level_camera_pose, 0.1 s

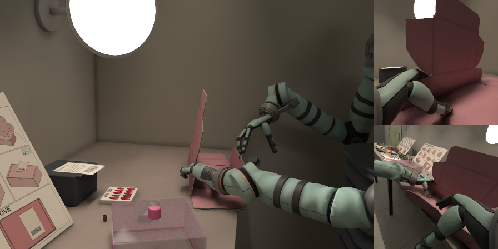R 215 254 1040, 6 90 -43, -97 -4 -23, 81, tips 13 -11 103, 18 89 104, 4 90 105. L 42 317 949, -12 56 82, 90 41 -15, 53, tips 18 -10 106, 18 -76 106, 3 -76 105. Base. Camera 1120, 0 17 98, 100 -3 0
R554563510506590457403496477081t500500500i500500500m500500500 L510579487488556582590541485053t500500500i500500500m500500500 B500500500

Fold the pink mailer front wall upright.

R549562520506594467402499478081 L511581488489556582590541485061t495507500i500499499m500499500
